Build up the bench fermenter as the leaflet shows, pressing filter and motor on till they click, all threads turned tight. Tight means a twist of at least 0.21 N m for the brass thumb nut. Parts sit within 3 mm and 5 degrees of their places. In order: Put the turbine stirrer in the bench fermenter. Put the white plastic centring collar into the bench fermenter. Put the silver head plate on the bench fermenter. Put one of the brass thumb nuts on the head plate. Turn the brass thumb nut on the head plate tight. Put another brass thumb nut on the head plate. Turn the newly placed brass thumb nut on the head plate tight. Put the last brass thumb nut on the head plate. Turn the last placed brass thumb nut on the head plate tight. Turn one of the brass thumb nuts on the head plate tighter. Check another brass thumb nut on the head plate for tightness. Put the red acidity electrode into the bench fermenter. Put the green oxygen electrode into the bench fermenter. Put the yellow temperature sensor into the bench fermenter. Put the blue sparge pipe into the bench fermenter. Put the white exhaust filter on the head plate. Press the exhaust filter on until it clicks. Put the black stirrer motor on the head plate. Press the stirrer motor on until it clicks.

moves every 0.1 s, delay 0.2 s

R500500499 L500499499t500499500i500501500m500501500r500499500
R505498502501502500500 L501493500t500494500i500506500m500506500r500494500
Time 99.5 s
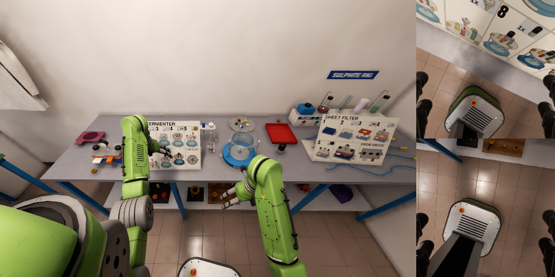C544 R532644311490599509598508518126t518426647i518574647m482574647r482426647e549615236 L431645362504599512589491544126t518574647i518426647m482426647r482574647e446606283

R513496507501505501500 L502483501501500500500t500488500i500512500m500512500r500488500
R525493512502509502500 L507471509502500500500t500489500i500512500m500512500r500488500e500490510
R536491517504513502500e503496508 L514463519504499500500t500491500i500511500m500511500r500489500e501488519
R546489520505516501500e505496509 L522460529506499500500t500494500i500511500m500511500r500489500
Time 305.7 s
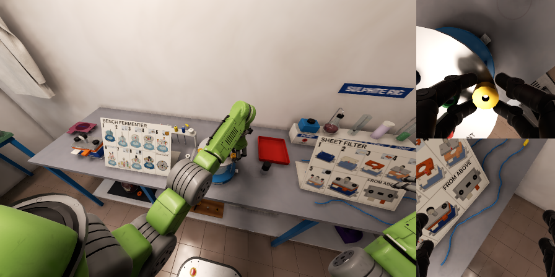C544 R668607294553582523539500408126t518426647i518574647m482574647r482426647e584606250 L530635360500600500556500417020t519519647i518482647m482482647r482518647e486584298

L499499499500488500500
L499499499500464500500
L499499499500446500500
L499499499500441500500
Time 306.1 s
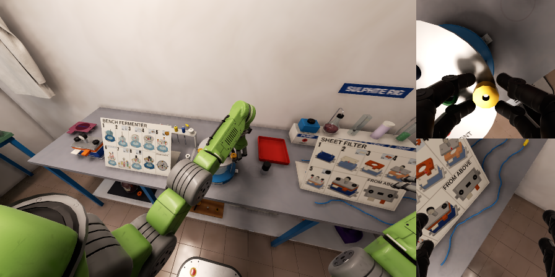C544 R668607294553582523539500408126t518426647i518574647m482574647r482426647e584606250 L530635361500600500574500432023t519520647i518480646m482480647r482520646e486586298

L498499499500440500500
L498499499500440500500
L499500499501440500500
L499500499501441500500
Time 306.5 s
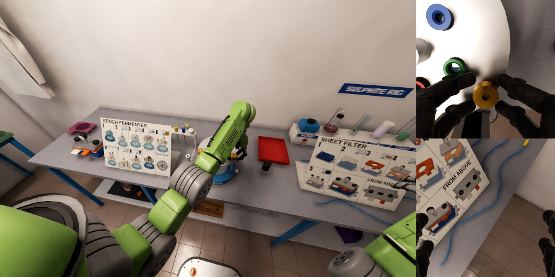C544 R668607294553582523539500408126t518426647i518574647m482574647r482426647e584606250 L529634360500600500600500502022t519520647i518481646m482480647r482520646e486589299

L499499499500441500500e502506501
L499499499500440500500e501500501
L498499499500440500500
L498500499500440500500e500502502
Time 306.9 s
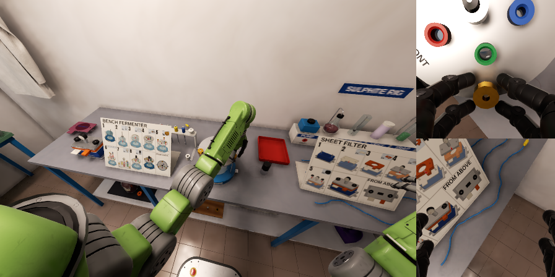C544 R668607293553582523539500408126t518426647i518574647m482574647r482426647e584606250 L530635360500600500553500585023t519520647i518481646m482480647r482520646e487594300

L499499499500440500500e500499502
L499499499500440500500e500499501
L498500499500440500500e500500502
L499499499500440499500e500499502
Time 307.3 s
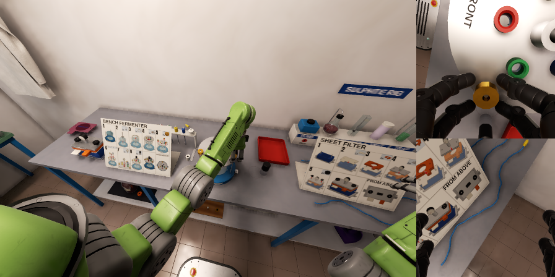C544 R668608293553582523539500408126t518426647i518574647m482574647r482426647e584606250 L530635360500600500479500598022t519519646i518481646m482480647r482520646e487595300

L499499499500441500500e500499501
L498499499500441500500e501500502
L499499499500440500500e501500502
L499499499500440500500e500500501
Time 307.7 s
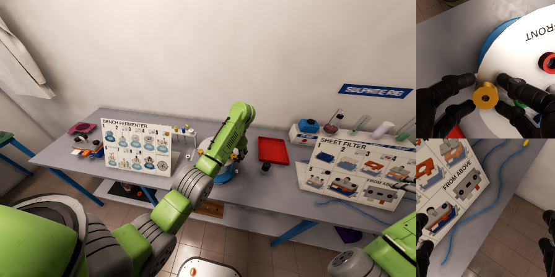C544 R668608294553582523539500408126t518426647i518574647m482574647r482426647e584606250 L530635360500600500412500547023t519519646i518481646m482480647r482520646e487595300

L499500499500441500500e500499501
L498500499500440500500e500500501
L498499499500440500500e500500501
L498499499501440500500e500500501
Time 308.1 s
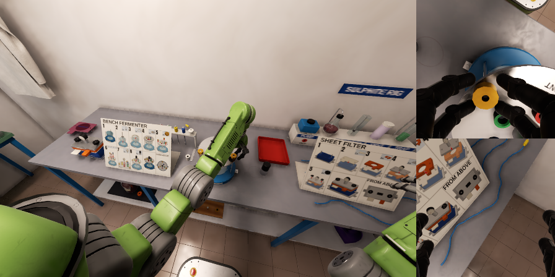C544 R668608294553582523539500408126t518426647i518574647m482574647r482426647e584606250 L530636360500600500407500462023t519519646i518481646m482480647r482519646e487595300

L499499499501440500500e500500500
L499499499500440499500
L499499499500441499500
L499499499500440500500
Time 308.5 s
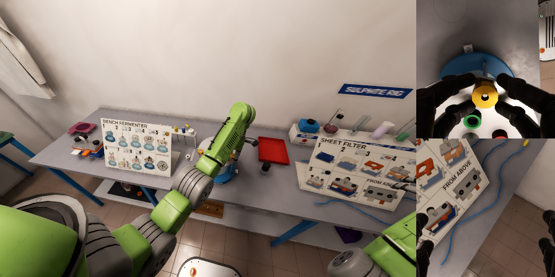C544 R668608294553582523539500408126t518426647i518574647m482574647r482426647e584606250 L530635360500600500471500404023t519519646i518481646m482480647r482520646e487595300

L499500499500453500500
Re501501501 L498500499500477500500e501501501
hold
hold
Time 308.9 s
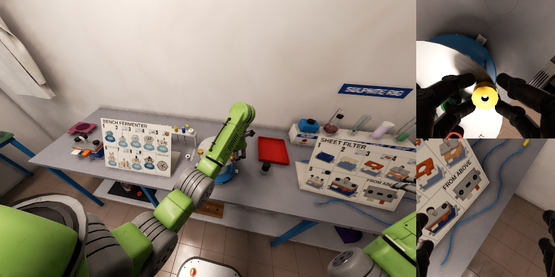C544 R668608294553582523539500408126t518426647i518574647m482574647r482426647e584606250 L530636360500600500543500410023t519519646i518481646m482481647r482520646e488599301

hold
Lt500498500i500502500m500503500r500498500
Lt500495500i500504500m500505500r500496500
Li500504500m500506500
Lt500495500i500504500m500506500r500496500
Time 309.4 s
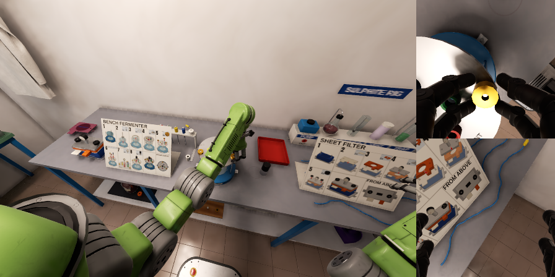C544 R668609294553582523539500408126t518426647i518574647m482574647r482426647e584607250 L529636360500600500544500410019t519517646i518482646m482483647r482518646e488599301

Lt500495500i500504500m500506500r500496500
Li500504500r500496500
Li500505500r500496500
Lt500495497i500507497m500509496r500493497
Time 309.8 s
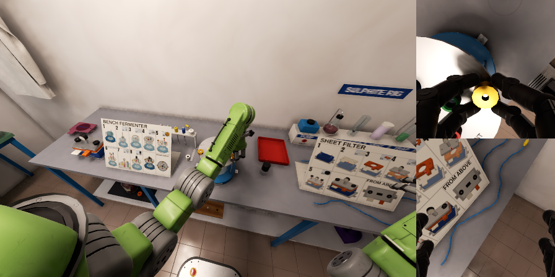C544 R668609293553582523539500408126t518426647i518574647m482574647r482426647e584607250 L529636360500600500544500410010t519512647i518486646m482488647r482514646e488599301

Lt500485493i500521490m500523488r500480490
Lt500478488i500529483m500531481r500472484
L499498499500503500500t499483491i500524486m500524486r500478488
L499498498500524500500t499489494i500520489m500520488r500481490
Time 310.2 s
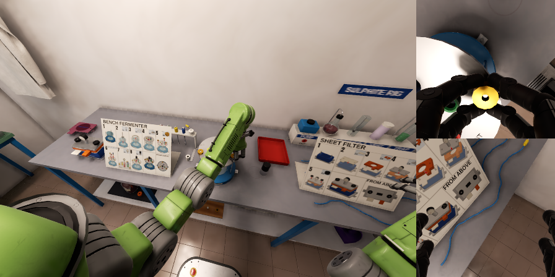C544 R668609293553582523539500408126t518426647i518574647m482574647r482426647e584607250 L529636360500600500544500410000t519506644i518492645m482495644r482507644e487599301

L499497498501547499500t498494498i500513493m500512494r500487494
L499497498500558499500t499499500i500507497m500505498r500493498
L499497498500560500500m500505498r500494498
L499498498500560500500t499500500i500506497m500504498r500495498
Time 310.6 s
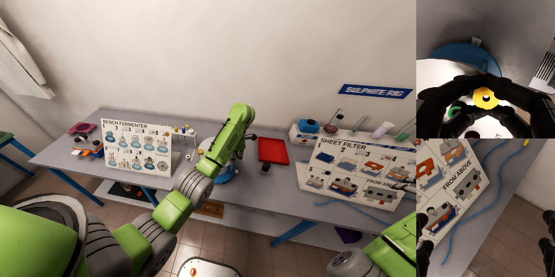C544 R668609293553582523539500408126t518426647i518574647m482574647r482426647e584607249 L529636360500600500500500400000t520502643i518493644m482499643r482506644e487598300

L499498498500560500500t498501501i500504498m500502499r500497499
L499498498500560500500t498503501i500502499m500500501r500499500
L498498498500560500500t499503502i500501500m500499501r500501501
L498499498500560500500t499504502i500500501m500498501r500502501
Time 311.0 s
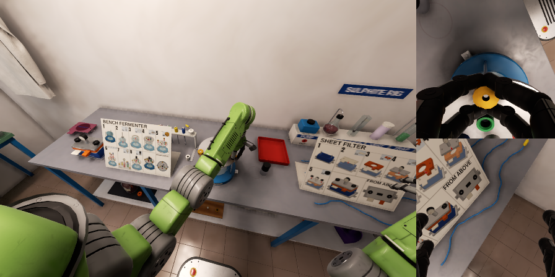C544 R668609293553582523539500408126t518426647i518574647m482574647r482426647e584607250 L530636360500600500424500436000t520503644i518492645m482497644r482507645e487594299

L498499498500560500500i500499500
L498499498499560500500i500499500m500497500r500502500
L498499498499559500500t499503501m500497501e501496502
L499499498500559500500i500501500m500496501r500501500
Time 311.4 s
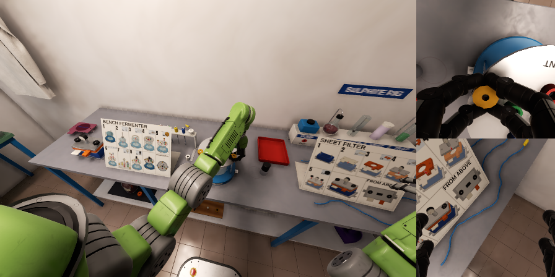C544 R668609293553582523539500408126t518426647i518574647m482574647r482426647e584607250 L529636360500600500404500529000t519506645i518490646m482496645r482509646e486588298

L499500498500560500500i500501500e501500500
L498500498500560500500r500500501e501501500
L498500499500560500500e501501500
L498500499500560500500r500499500e500499500
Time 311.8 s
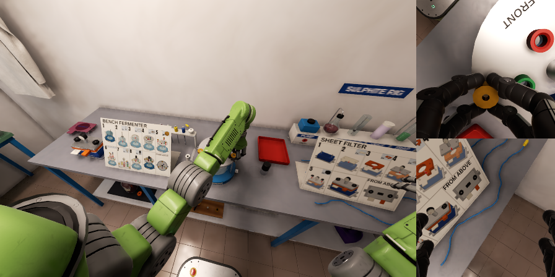C544 R668607293553582523539500408126t518426647i518574647m482574647r482426647e584606250 L530635360500600500461500592001t519508646i518491646m482494645r482510646e486587298

L498500499500560500500e501500500
L498500499500560500500e500502501
L498499499500560500500e501501501
L498499499500560500500e501500500
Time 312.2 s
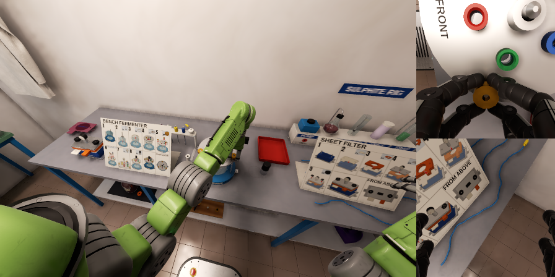C544 R668608294553582523539500408126t518426647i518574647m482574647r482426647e584606250 L530635360500600500536500593001t519508646i518491646m482493646r482510646e486587298

L498500499500560500500r500501500e501500500
L499500499500560500500e501500500
L499500499500560500500i500499500e501499501
L499499499500560500500r500499500e500500500
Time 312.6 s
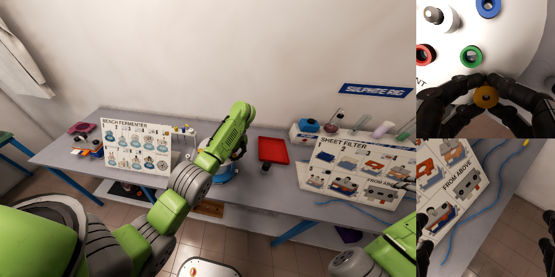C544 R668607294553582523539500408126t518426647i518574647m482574647r482426647e584606250 L529635360500600500598500522001t519508646i518491646m482493646r482511646e486587298

L499499499500560499500i500501500e500501501
L499500499500560499500t499500500m500501500r500498500e500500501
L498500499500556500500m500501500
L498499499500536500500e501497501
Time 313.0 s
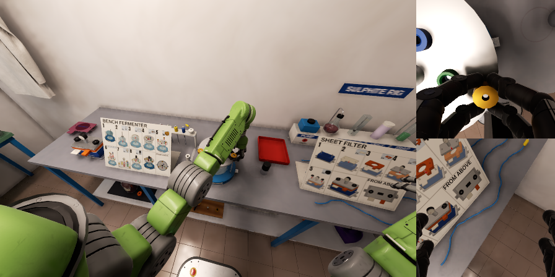C544 R668607294553582523539500408126t518426647i518574647m482574647r482426647e584606250 L530635360500600500585500448002t519508646i518490646m482492646r482510646e486587298

Re499498500 Lm500499500
L499499499500502500500
hold
Lt500501500i500500499m500499500r500500499
